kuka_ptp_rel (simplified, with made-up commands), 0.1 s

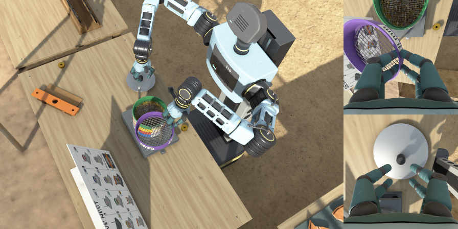R joints 118 64 -124 122 -84 76 53, 401 -251 74, 0 0 -100, -100 -1 0, 37, tips 18 -26 131, 19 27 131, -19 27 131, -19 -27 131. L joints 122 41 -92 104 -74 96 -118, 461 135 295, 24 -1 -97, -97 3 -24, 0, tips 19 4 130, 19 -8 131, -19 -8 130, -19 4 130. Torso joints 624. Base. Camera 816 599 1458, -28 -37 -88, -87 48 8

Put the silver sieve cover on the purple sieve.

R: PTP_REL {A1 -0.10, A2 0.03, A3 0.11, A4 0.00, A5 -0.03, A6 0.05, A7 0.00}
R: GRIP(36.9)
L: PTP_REL {A1 -0.15, A2 -0.04, A3 -0.15, A4 0.01, A5 -0.39, A6 0.35, A7 0.55}
